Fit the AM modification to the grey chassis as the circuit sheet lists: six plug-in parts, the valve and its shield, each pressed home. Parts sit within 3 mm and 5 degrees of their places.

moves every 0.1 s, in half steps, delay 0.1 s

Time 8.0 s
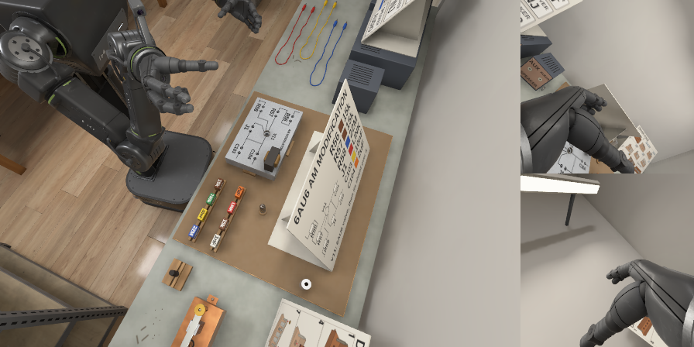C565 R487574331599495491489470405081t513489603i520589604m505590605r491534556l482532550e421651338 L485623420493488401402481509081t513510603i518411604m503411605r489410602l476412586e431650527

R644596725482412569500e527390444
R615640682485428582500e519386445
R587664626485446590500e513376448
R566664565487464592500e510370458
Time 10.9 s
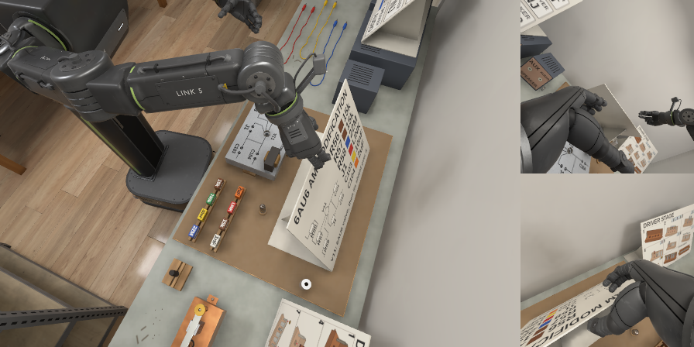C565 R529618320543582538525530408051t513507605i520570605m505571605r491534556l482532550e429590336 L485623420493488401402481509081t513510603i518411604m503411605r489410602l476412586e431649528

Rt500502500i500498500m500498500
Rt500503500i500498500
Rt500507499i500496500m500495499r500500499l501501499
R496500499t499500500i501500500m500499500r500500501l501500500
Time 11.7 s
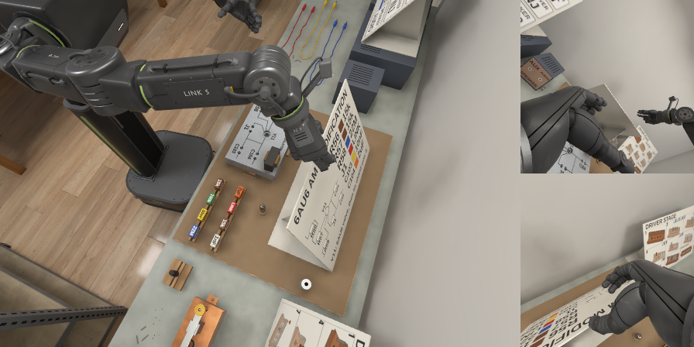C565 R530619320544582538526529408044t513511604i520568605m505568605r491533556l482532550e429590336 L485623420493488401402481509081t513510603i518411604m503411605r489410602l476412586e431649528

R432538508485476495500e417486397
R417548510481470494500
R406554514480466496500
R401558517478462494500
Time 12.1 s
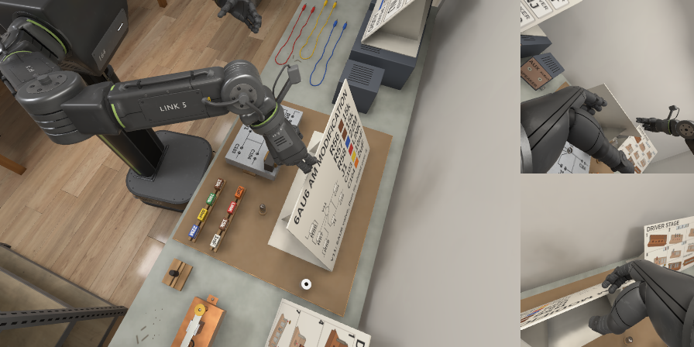C565 R517627321541584535540517410044t513511604i520568605m505568605r491533556l482532550e414588318 L485623420493488401402481509081t513510603i518411604m503411605r489410602l476412586e431649528

R401560517477462496500
R401560517477462496500
R401560517477462496500e414524447
R402560518478460494500e416526454
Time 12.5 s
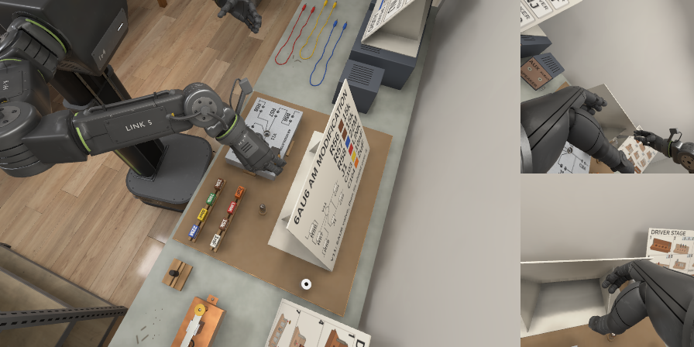C565 R501637324536588531560503420044t513511604i520568605m505568605r491533556l482532550e398592306 L485623420493488401402481509081t513510603i518411604m503411605r489410602l476412586e431649528

R402560518477460496500
R405560518477460496500
R413558515477462496500
R422556514477462496500
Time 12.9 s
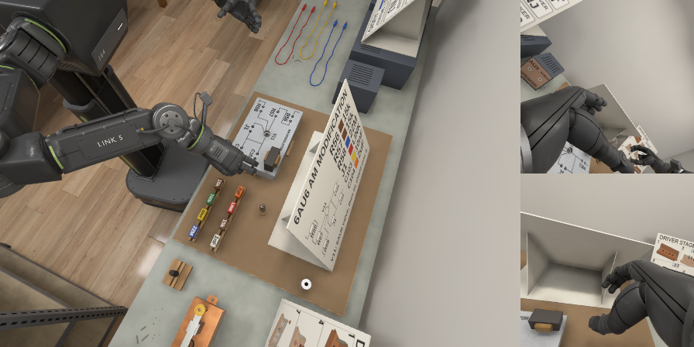C565 R485648327533591526576491436044t513511604i520568605m505568605r491533556l482532550e384598300 L485623420493488401402481509081t513510603i518411604m503411605r489410602l476412586e431649528

R433552511477462496500
R440554511478464494500
R443560511483470496500
R443572511487478497500
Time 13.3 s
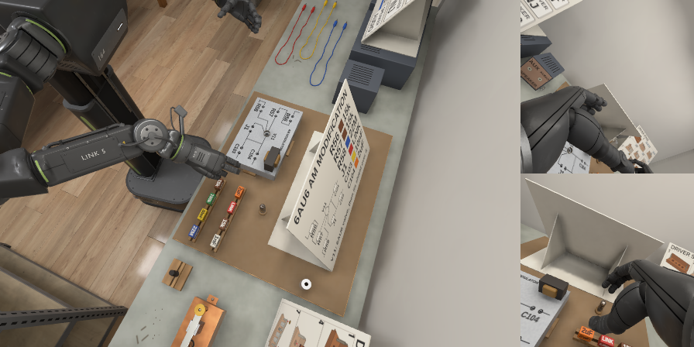C565 R474657328531593520587481455044t513511604i520568605m505568605r491533556l482532550e374604297 L485623420493488401402481509081t513510603i518411604m503411605r489410602l476412586e431649528

R444588510
R451600508
R465600507500498500500
R478592504
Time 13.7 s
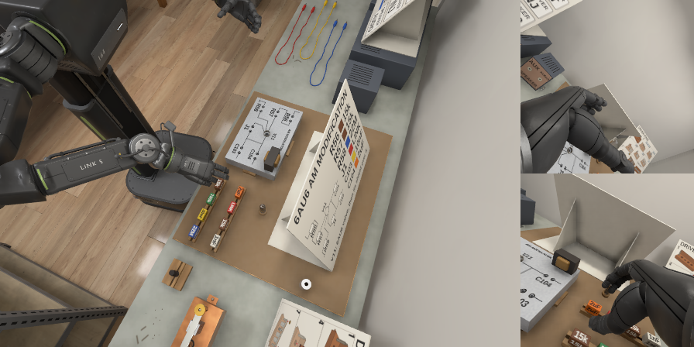C565 R466674330530593519589479460044t513511604i520568605m505568605r491533556l482532550e370610297 L485623420493488401402481509081t513510603i518411604m503411605r489410602l476412586e431649528

R489576504
R495558503
R497534503
hold
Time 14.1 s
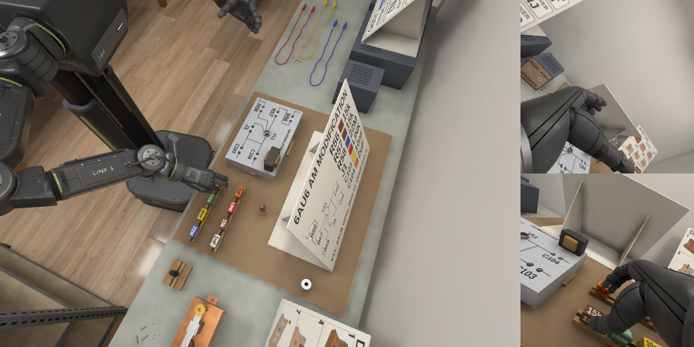C565 R464685330530593519590479461044t513511604i520568605m505568605r491533556l482532550e373614297 L485623420493488401402481509081t513510603i518411604m503411605r489410602l476412586e431649528

hold
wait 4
R497496500
hold
hold
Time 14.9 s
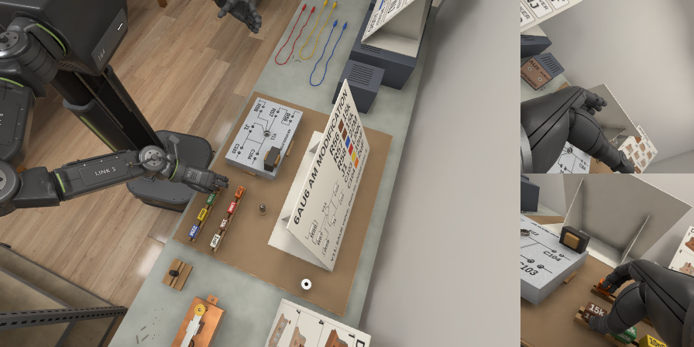C565 R464685330530593519590479461044t513511604i520568605m505568605r491533556l482532550e373614297 L485623420493488401402481509081t513510603i518411604m503411605r489410602l476412586e431649528

hold
R502512501t500503500i500497500m500497500
R504526501497500500500t500505500i500495500m500495500
R506536500t500505500i500495500
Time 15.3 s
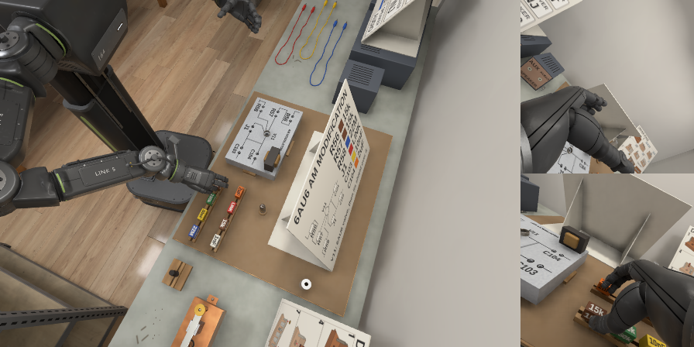C565 R465687330530594519590479461040t513513604i520565605m505565605r491533556l482532550e374615297 L485623420493488401402481509081t513510603i518411604m503411605r489410602l476412586e431649528

R504534501t500505500i500495500m500496500
R502528501t500504500i500495500m500496500
R499522502t500504500i500495500m500496500
Rt500504500i500495500m500496500
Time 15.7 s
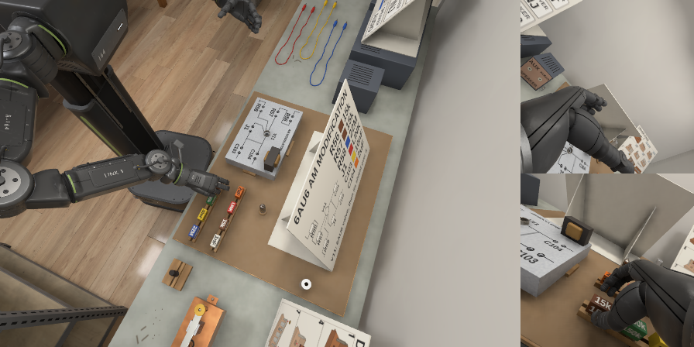C565 R465693330530594518590479461029t513518605i520559605m505560605r491533556l482532550e377617298 L485623420493488401402481509081t513510603i518411604m503411605r489410602l476412586e431649528

Rt500504500i500495500m500496500
Rt500504500i500495500m500496500
Rt500505500i500495500m500496500
Rt500505500i500495500m500496500
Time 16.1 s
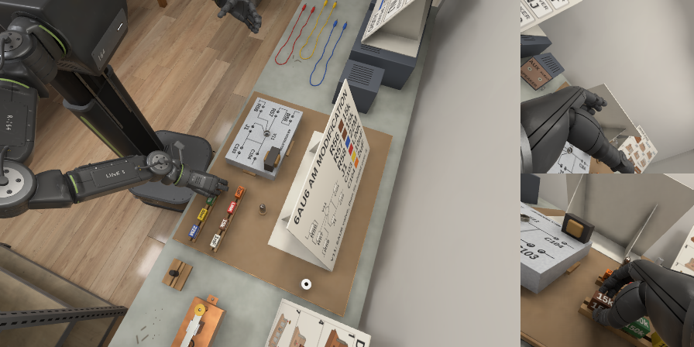C565 R465694330530594518590479461019t513522605i520553605m505555605r491533556l482532550e377617298 L485623420493488401402481509081t513510603i518411604m503411605r489410602l476412586e431649528

Rt500499500i500495500m500496500
R500500500t500499500i500494500m500496501
Ri500500499m500496500
R499496502m500495500
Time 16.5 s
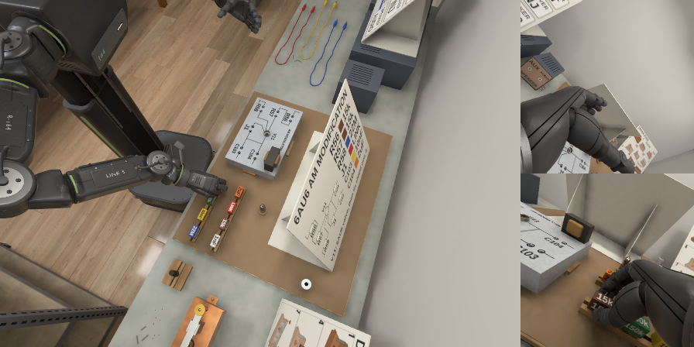C565 R466694330530594518590479461016t513521605i520549606m505551606r491533556l482532550e377617298 L485623420493488401402481509081t513510603i518411604m503411605r489410602l476412586e431649528

R499480502m500494500
R502462504i500501500m500495500
R512444513t500505499m500499499e504474498
R525436529t500511498i499498500m500499498r500500499l500501499
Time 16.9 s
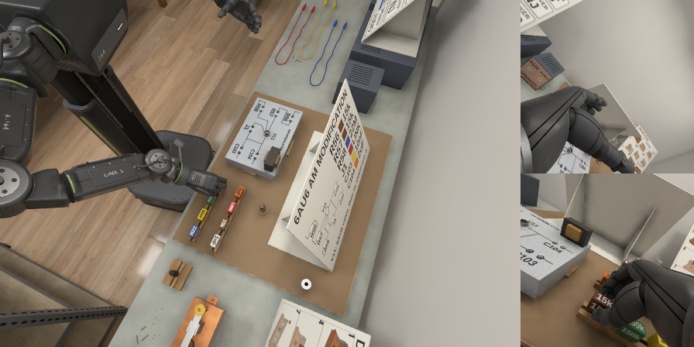C565 R466689330530594518590479461015t513521605i520551605m505547606r491533556l482532550e376615297 L485623420493488401402481509081t513510603i518411604m503411605r489410602l476412586e431649528

R551442552t500515496i499495499m500497497r500500497l500500498
R571458574m500494497
R586474587i499494498m499492497l501500498
R590486594i499494498r500500498l501500498e624496546
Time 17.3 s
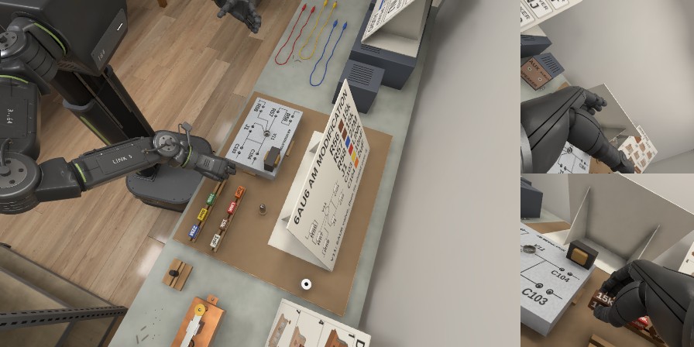C565 R477681341530594518590479461012t513525604i520550605m506548605r492533553l482533548e389612300 L485623420493488401402481509081t513510603i518411604m503411605r489410602l476412586e431649528

R592492595t501512497r500500498e623498556
R592494595r500500498l500500498e618500565
R592494595e613500574
R592494595r500500498l500500498e604502579
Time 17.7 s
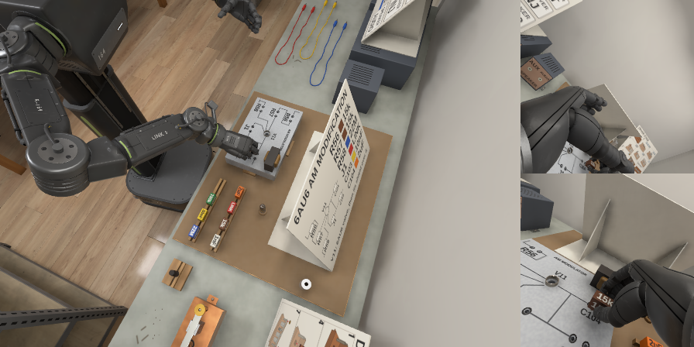C565 R494680357529594518590480461012t513524605i520550605m505547605r492533551l482533546e410612311 L485623420493488401402481509081t513510603i518411604m503411605r489410602l476412586e431649528

R592494595e597506587
R592494593e590508594
R590494591r500501498l500501499
R586496587
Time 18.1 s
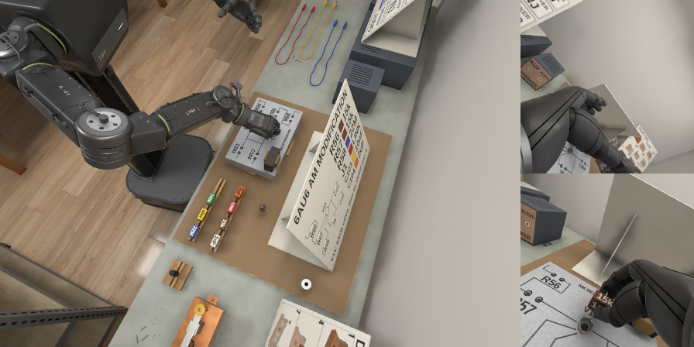C565 R510679373529594518590480461012t513524605i520550605m505547605r492533549l482533544e426613326 L485622420493488401402481509081t513510603i518411604m503411605r489410602l476412586e431649528

R574500577
R561504564
R544512544e533514566
R530518529e520518547
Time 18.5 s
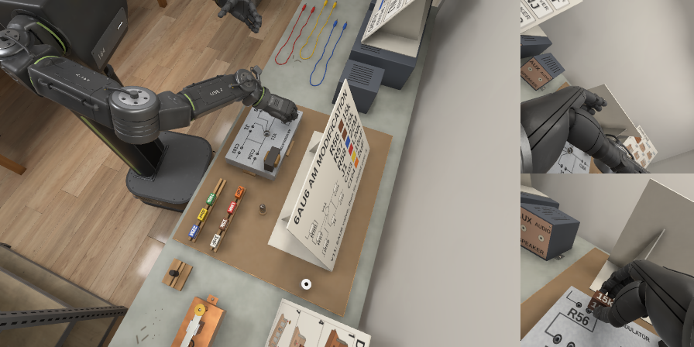C565 R522680385529594518590480461012t513524605i520550605m505547605r492534548l482534544e434616340 L485623420493488401402481509081t513510603i518411604m503411605r489410602l476412586e431649528

R515514513e512512529
hold
hold
hold
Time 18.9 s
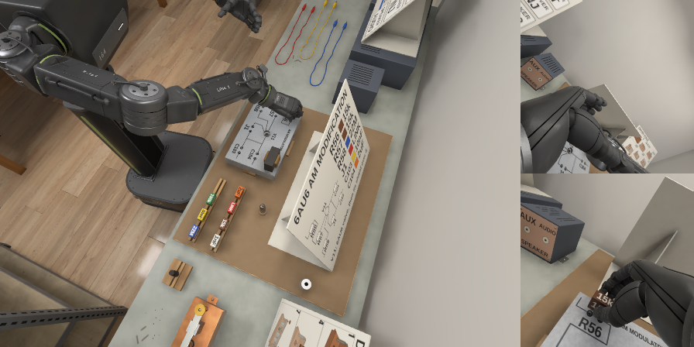C565 R524682387530594518590479461012t513524605i520550605m505547605r492534548l482534544e436617344 L485623420493488401402481509081t513510603i518411604m503411605r489410602l476412586e431649528

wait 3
R497500497
Rt500513496r500501499l500501499
hold
hold
R494500498504490501500
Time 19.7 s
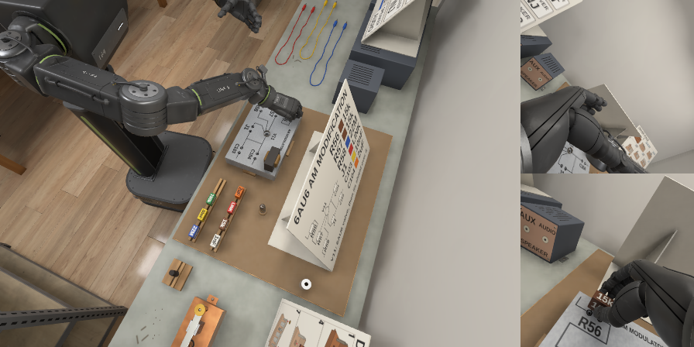C565 R524682387530594518590479461012t513524605i520550605m505548605r492535547l482535543e436617343 L485623420493488401402481509081t513510603i518411604m503411605r489410602l476412586e431649528

R493502496509482502500
R493504496510482501500r499501500
R495506496506490500500
R496510499
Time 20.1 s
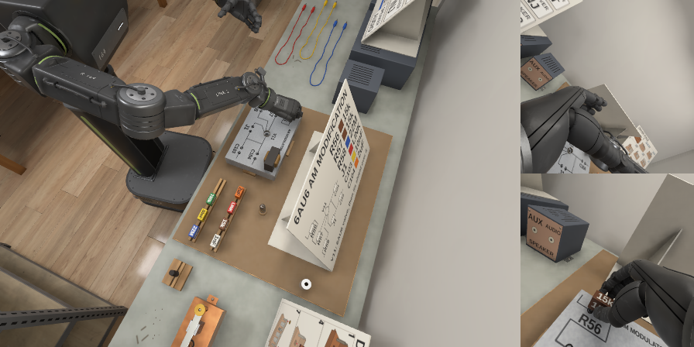C565 R523683387527593524593481468012t512524605i520550605m505548605r491535547l482535543e434618340 L485623420493488401402481509081t513510603i518411604m503411605r489410602l476412586e431649528

R498512499
hold
R498506499
hold
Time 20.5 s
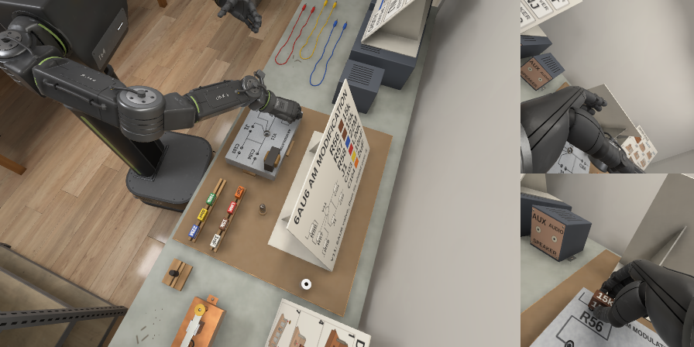C565 R524684387528593525593481468012t513525604i520550605m505548605r491536547l482535543e434619341 L485623421493488401402481509081t513510603i518411604m503411605r489410602l476412586e431649528

hold
Rt499512497
R496504499t499515496i499493498m500492496
R496508499t501524491i498489496m500487493
